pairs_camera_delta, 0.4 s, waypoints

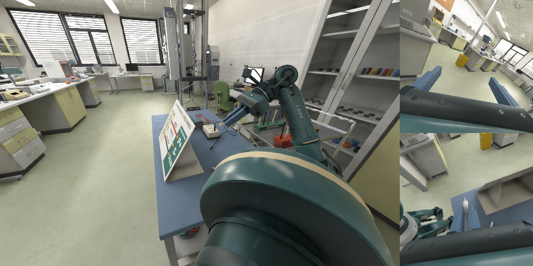R 93 -38 446, -76 61 20, -16 -47 87, 11. L -490 384 -170, -91 -14 39, 37 -70 61, 110. Base. Head -59 29. Camera 494, 0 -87 -49

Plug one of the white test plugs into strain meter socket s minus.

R: position x=-26 y=-47 z=-88 rotation rx=-0.1 ry=-4.4 rz=-1.6 grip=-10 | L: position x=+0 y=+0 z=+0 | base forward=+0 left=+0 turn_left=+0.0
